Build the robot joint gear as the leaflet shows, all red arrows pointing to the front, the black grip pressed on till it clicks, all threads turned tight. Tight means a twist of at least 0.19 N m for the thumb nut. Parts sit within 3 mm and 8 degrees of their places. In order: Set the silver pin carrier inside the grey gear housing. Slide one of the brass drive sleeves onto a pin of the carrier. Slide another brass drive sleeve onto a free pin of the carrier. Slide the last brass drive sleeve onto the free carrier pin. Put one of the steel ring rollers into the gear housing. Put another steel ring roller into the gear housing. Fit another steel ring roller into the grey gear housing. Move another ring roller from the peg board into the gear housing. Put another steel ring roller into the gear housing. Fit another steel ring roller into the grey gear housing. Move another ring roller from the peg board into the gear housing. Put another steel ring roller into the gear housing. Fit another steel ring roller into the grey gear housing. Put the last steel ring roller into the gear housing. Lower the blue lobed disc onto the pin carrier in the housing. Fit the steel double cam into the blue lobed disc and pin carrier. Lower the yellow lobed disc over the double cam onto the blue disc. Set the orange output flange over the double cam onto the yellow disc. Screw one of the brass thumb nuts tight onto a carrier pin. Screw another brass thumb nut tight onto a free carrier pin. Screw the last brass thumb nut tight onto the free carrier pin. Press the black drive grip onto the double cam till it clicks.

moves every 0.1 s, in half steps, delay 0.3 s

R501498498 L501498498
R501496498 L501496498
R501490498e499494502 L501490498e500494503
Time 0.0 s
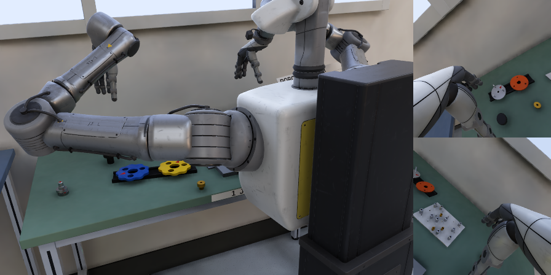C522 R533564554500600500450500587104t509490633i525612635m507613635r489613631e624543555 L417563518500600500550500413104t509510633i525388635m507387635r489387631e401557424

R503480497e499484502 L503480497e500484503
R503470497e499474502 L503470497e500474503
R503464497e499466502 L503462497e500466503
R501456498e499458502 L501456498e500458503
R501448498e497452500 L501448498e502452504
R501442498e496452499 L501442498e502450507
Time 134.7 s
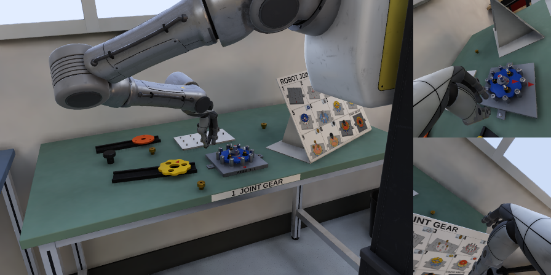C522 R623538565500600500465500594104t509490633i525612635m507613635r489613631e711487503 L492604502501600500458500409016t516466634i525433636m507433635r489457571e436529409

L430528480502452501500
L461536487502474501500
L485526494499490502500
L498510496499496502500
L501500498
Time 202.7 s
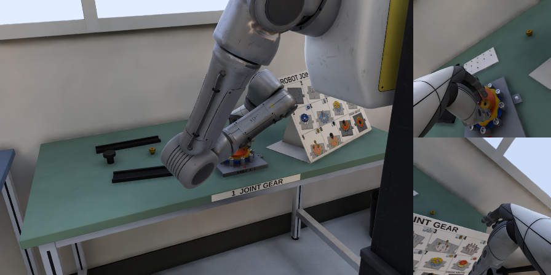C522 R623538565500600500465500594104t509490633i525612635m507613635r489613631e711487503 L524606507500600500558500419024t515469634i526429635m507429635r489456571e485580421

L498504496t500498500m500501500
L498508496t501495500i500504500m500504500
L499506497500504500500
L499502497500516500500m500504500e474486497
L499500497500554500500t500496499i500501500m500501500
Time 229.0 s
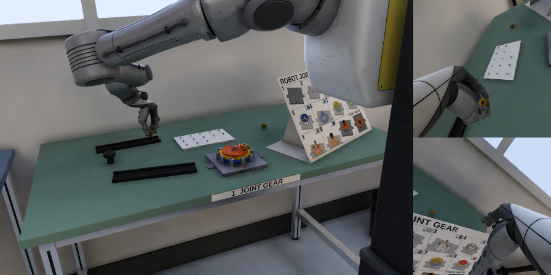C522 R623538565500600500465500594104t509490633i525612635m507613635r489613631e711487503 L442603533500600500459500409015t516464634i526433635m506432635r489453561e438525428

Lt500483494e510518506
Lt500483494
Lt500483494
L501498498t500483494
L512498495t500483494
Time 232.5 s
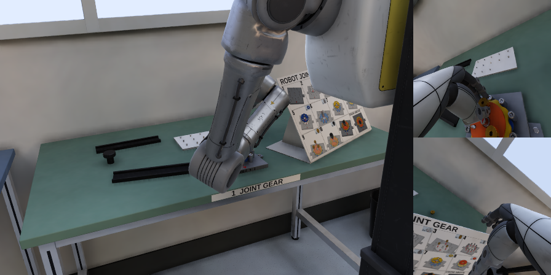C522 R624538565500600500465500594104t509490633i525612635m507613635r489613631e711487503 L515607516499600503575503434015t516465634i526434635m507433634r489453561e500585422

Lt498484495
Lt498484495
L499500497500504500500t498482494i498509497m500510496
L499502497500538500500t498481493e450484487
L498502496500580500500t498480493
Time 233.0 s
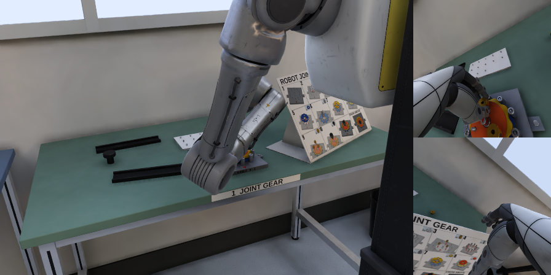C522 R624538565500600500465500594104t509490633i525612635m507613635r489613631e711487503 L515608516499600503567503426014t516464634i526434635m507432635r489453561e496585420

L496502495500606500500t498480493e364438467
L494502494501614498500t498480493
L495502497501614498500t498480493
L495502497499614497500t498481493
L497502498499616497500t498480493
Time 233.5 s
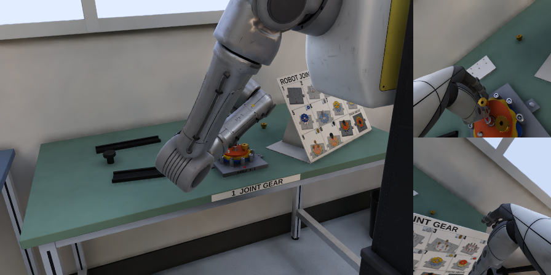C522 R624538564500600500465500594104t509490633i525612635m507613635r489613631e711487503 L515608516500600502526502403015t516464634i526434635m507432635r489453561e478578415

L495504497499614497500t498481493
L492502498498610496500t498480493
L493502500497608498500t498480493e483398608
L495502501498610499500t498481493m499511495
L497500501499612497500t498481493
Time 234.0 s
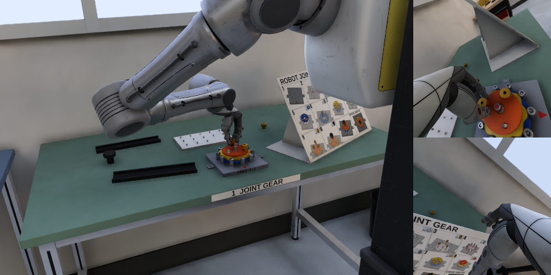C522 R623538565500600500465500594104t509490633i525612635m507613635r489613631e711487503 L515608516501600501430502429015t516464634i526434635m507432635r489453561e448546426

L499500502497614498500t498481493
L501500503498616499500t498481494m500511496
L501500503498616499500t498481494i498510497
L502500501499614502500t497481494e582488598
L503502502499614502500t497481493
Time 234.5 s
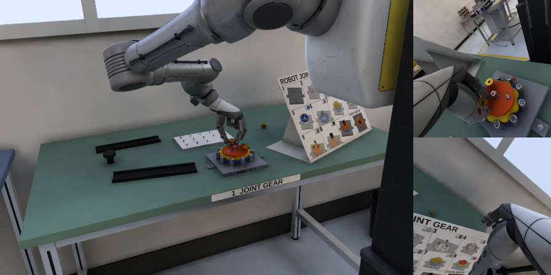C522 R624538565500600500465500594104t509490633i525612635m507613635r489613631e711487503 L514608516502600499402502520014t516464634i526434635m506432634r489453561e452531451

L503502502499616502500t497481493
L504500500499616502500t497481493e571480565
L504500500501614503500t497481494e560462560
L503500499501582503500t497481494
L501500498501538503500t497481494
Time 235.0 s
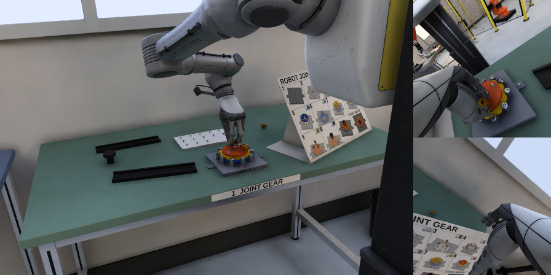C522 R624538565500600500465500594104t509490633i525612635m507613635r489613631e711487503 L514608517501600498467503594014t516464634i526434635m506432634r489453561e470529473

Lt497481493
Lt497481493
Lt497483494i499509497m500510496
L502498497t498492498i499504499m500505498
L502492497504498498500t500501500i500499500m501500500
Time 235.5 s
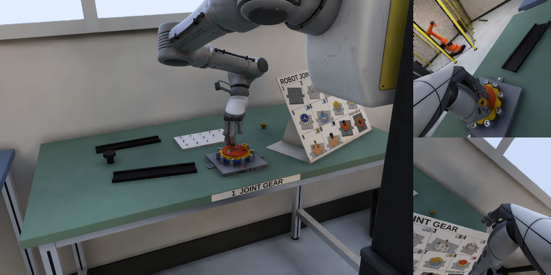C522 R624538565500600500465500594104t509490633i525612635m507613635r489613631e711487503 L514608517498600498524502597015t516464634i526434635m506432635r489453561e477523480

L500488496505498496500m500499500
L500488496502496497500
L499490497500466500500t500500499i499500500m499499500e493496496
L499494497500422500500t500501500i500498500m500498500e478504482
L497496498500394500500
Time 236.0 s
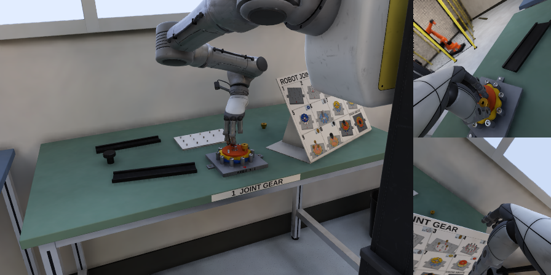C522 R624538565500600500465500594104t509490633i525612635m507613635r489613631e711487503 L515607517500600500523500597018t516466634i526432635m506431635r489453561e476523479

L495498497501384498500
L496498495501384498500m500501500e436510440
L496498495501384498500
L496498495501384498500t500502500r500501503
L496498495501384498500m501500500r500501505e432502414
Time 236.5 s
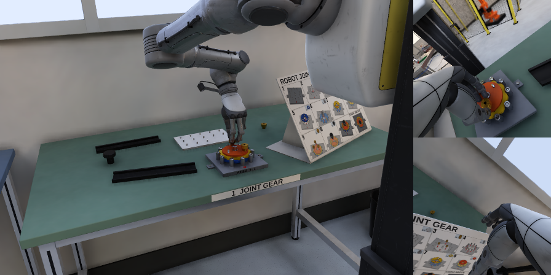C522 R624538565500600500465500594104t509490633i525612635m507613635r489613631e711487503 L515606517499600500456500590022t516467634i526430635m506429635r489453561e467524472

L496498495501386498500r500502505
L496500495503388499500r500501504
L500502493503392499500i499500500r500501502e461520412
L504500493504398498500e485578399
L506498494504398498500e513624390
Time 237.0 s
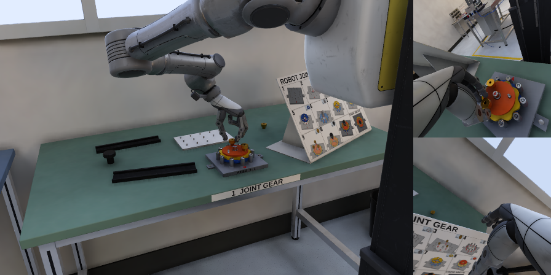C522 R624538565500600500465500594104t509490633i525612635m507613635r489613631e712487503 L514606517499600499400499508023t515469634i526429635m506430635r489455565e449524452

L501500494503392499500r500500501e539640398
L500498496504386500500m500499500r500501503
L502498497505382503500
L503498499503382502500
L503500499503382502500
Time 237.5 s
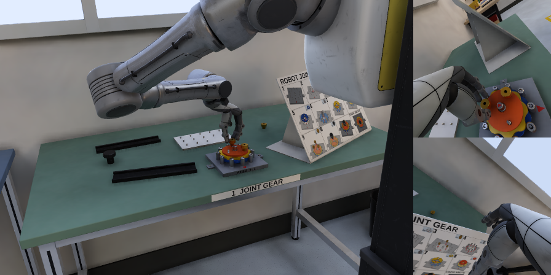C522 R623538565500600500465500594104t509490633i525612635m507613635r489613631e711487503 L514606516500600498436498423024t515469634i525429635m507430635r489456567e447544427

L501500498501384503500r500500501
L501500498500384504500e635572542
L504498498500400504500
L504498498500442504500
L500498496
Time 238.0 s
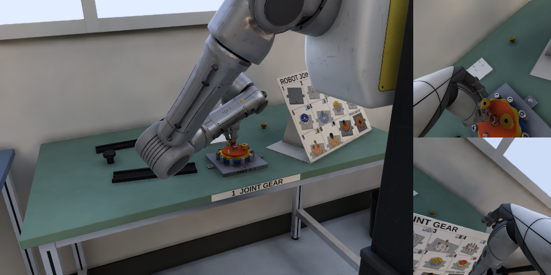C522 R624538565500600500465500594104t509490633i525612635m507613635r489613631e711487503 L514606516502600500536499407024t515469634i525429635m507429635r489457570e475575420

hold
hold
hold
L501504498t500499500
L503508499t501496500i500504500m500504500
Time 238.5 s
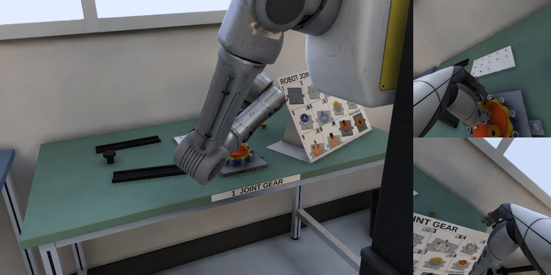C522 R624538565500600500465500594104t509490633i525612635m507613635r489613631e711487503 L515606516500600500574500432024t515469634i525429635m507429635r489457571e491582425

L501506498502506501500i500505500
L498500499502518501500t501496500m500504500
L497500498500554500500t500496499i500502499m500501499e430474480
L498500496500592500500t501487496i499505498m500504498r500499497
L496498495501610498500t502479492i499508497m500508496r500500497
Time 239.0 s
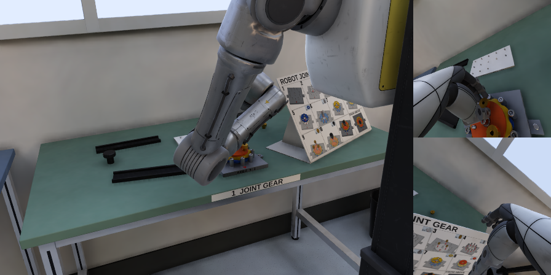C522 R624538565500600500465500594104t509490633i525612635m507613635r489613631e711487503 L515607516500600500572500431019t516467634i525431636m507431635r489457571e491582425

L495498497499614497500t502479492i499508497m500509496r500500497e369408482
L495498497499616497500t502479493i499510497m500510496r500500497
L496496500499616497500t502480493r500500497
L497498501499616497500t502480493r500499497
L497498501499614497500t502479493i498508498r500499497
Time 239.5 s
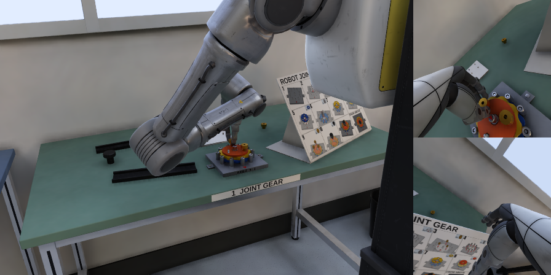C522 R624538564500600500465500594104t509490633i525612635m507613635r489613631e711487503 L515608516499600500504500400015t516464633i526433635m507432634r489456568e465568419

L495496501499608497500t502479493r500499497
L495498501499604497500t502479493m499509497r500499497e492396602
L496498502498606499500t502479493i498509497
L498496503498612499500t502480493r500499498
L500496504497616498500t501481493m500510496r500499499
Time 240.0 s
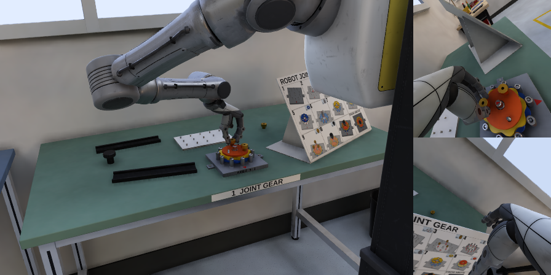C522 R623538565500600500465500594104t509490633i525612635m507613635r489613631e711487503 L514608516498600500416499445015t516464634i526434635m507432634r489455563e444534435

L502496504497616498500t501481493
L503496502497616501500t501481493i498511496
L503496502499616502500t501481493e579494590
L504496500499616502500t501481493
L504496500499616502500t501481493i498510497
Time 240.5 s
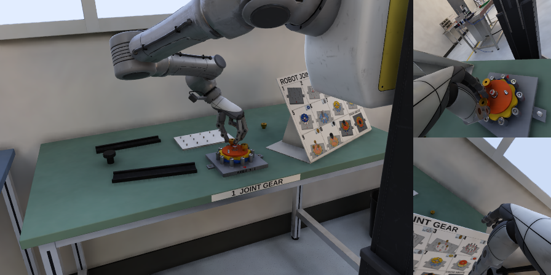C522 R623538565500600500465500594104t509490633i525612635m507613635r489613631e711487503 L514608517500600501409500541015t516464634i526433635m506432635r489454560e454526458

L504496500498616503500t501480493e569486561
L505496499500614504500t501480493
L504496498499578502500t501481493
L504496498499534502500t501481493
Lt501481493
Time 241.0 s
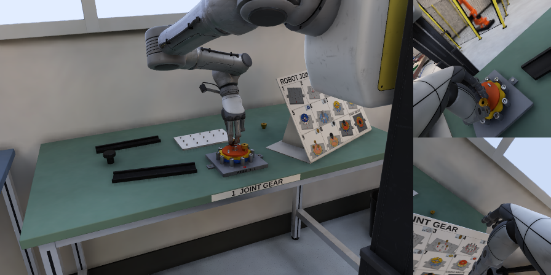C522 R624538565500600500465500594104t509490633i525612635m507613635r489613631e711487503 L514608517501600501489500599015t516464634i526433635m506432635r489454560e472524476

Lt501481493
Lt501483494i499509497m500509497
Lt500493498i499504499m500504499
L502496497t500501500i500499500m500500499
L502492497501498498500m500499500
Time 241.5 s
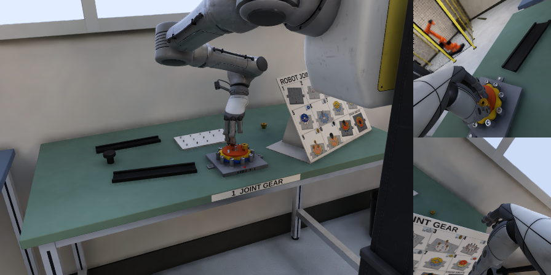C522 R623538565500600500465500594104t509490633i525612635m507613635r489613631e711487503 L515608517500600500524500597015t516464634i525433635m506432635r489454560e476523479

L501490498501494498500i500499500
L499492497500460500500t500500499m500499500
L498494496500416500500t500502500i499499500m500498500e474506478
L495496497500392500500i499499499
L494498499501386498500t500501500m500500499
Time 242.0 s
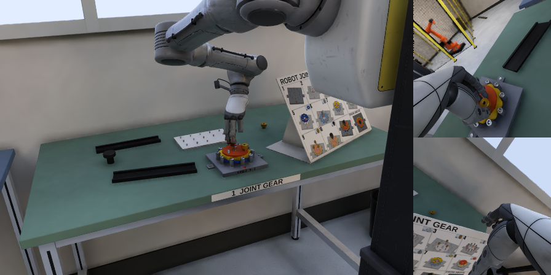C522 R624538565500600500465500594104t509490633i525612635m507613635r489613631e711487503 L515607517500600500522500598019t516466634i526430636m507430635r489454560e475522479

L496500495501384498500m500501500e437512438
L497498494501384498500t500501500r500501502
L499498495501384498500
L498498496501384498500t500502500r500502504e433504412
L496500495503386499500t500502501r500501506
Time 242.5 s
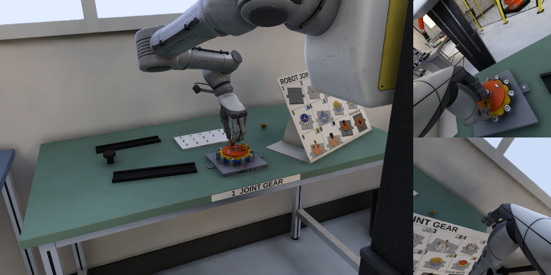C522 R623538565500600500465500594104t509490633i525612635m507613635r489613631e711487503 L514606517499600500437499578022t516467633i525429635m507429635r489454560e463525468

L496500495503388499500r500501506
L500500493504392498500r500501505e463528409
L504498493504394498500i501501501e489588392
L506498494504394498500r500500501e519630388
L503500495504388500500e547642400
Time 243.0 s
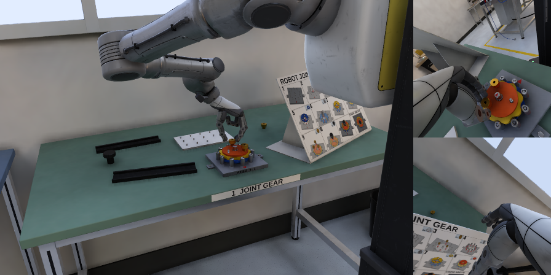C522 R624538565500600500465500594104t509490633i525612635m507613635r489613631e712487503 L514606517498600499401498485024t515470634i525428635m507429635r489456567e446525447

L502498497504384500500r500500501
L504498498504382500500m500499500
L504498498503382502500
L503498499502384504500r500500501
L503498499502384504500
